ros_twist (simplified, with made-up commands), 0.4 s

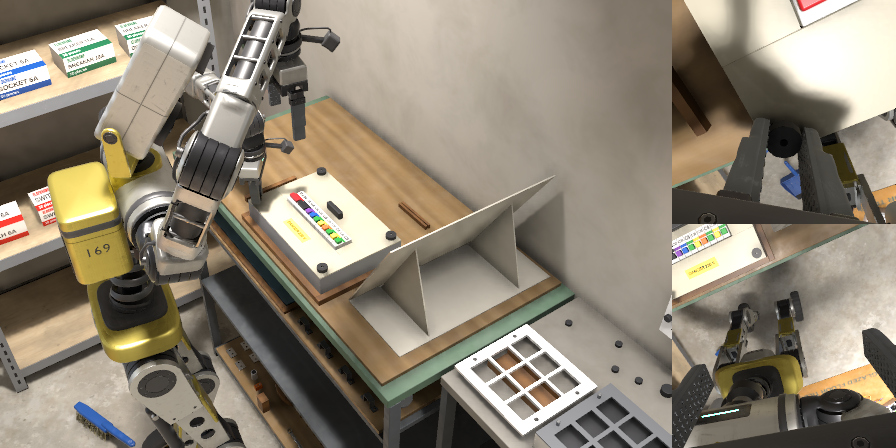R 297 -167 533, 0 0 -100, 0 -100 0, 110. L 318 178 95, 0 0 -100, -47 -88 0, 23. Base. Camera -63 -1269 1281, 28 70 -66, 92 -40 -3

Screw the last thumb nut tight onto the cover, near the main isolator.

right_twist: {linear: {x: 0.000, y: 0.000, z: 0.000}, angular: {x: 0.00, y: 0.00, z: 0.00}}
right_gripper: {position: 0.110}
left_twist: {linear: {x: 0.000, y: -0.001, z: 0.001}, angular: {x: 0.00, y: 0.00, z: -2.21}}
left_gripper: {position: 0.000}
cmd_vel: {linear: {x: 0.000, y: 0.000}, angular: {z: 0.000}}
